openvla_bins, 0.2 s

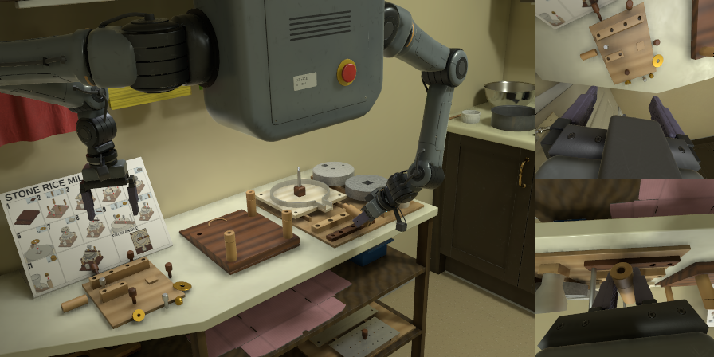R 292 127 1562, -40 48 78, -72 37 -59, 29. L -374 80 1219, 7 92 38, 99 -11 8, 94. Base. Camera 776, -6 -93 -37

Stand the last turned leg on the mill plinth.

97 107 133 153 110 93 0 128 128 128 128 128 128 255 128 128 128
